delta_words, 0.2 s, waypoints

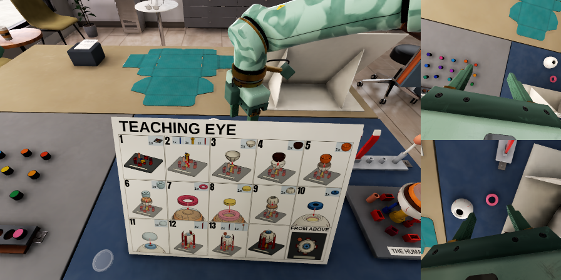R 80 341 374, 1 100 1, 38 1 -92, 70. L -424 148 353, 0 91 42, 100 2 -3, 77. Base. Camera 486, 0 74 67, 100 0 0

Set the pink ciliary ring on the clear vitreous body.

R left 1 down 47 tipaway 0 L right 0 B500500500
